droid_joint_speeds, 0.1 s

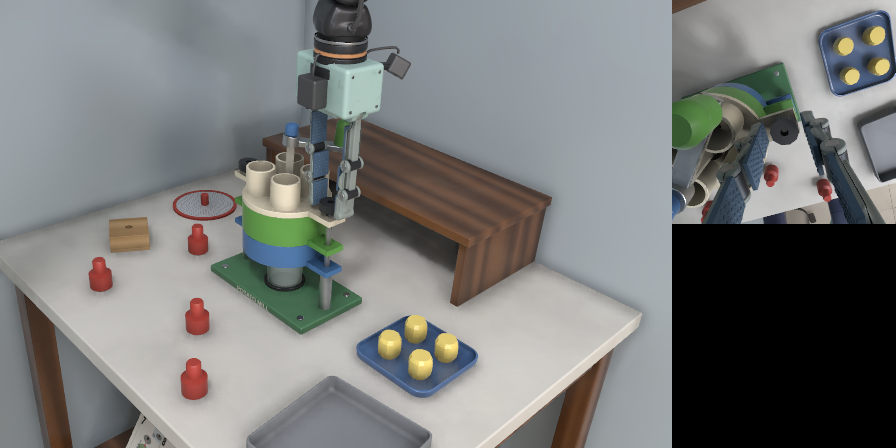R joints -17 40 -37 84 26 65 158, 583 -68 188, 0 0 -100, -4 -100 0, 40. Torso joints 328. Base. Camera -9 -680 607, 62 63 -48, 73 -68 6

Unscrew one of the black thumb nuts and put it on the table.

[-0.03, -0.02, -0.03, 0.03, 0.03, -0.01, 0.21, 0.89, 0.000, 0.000, 0.000, 0.00]
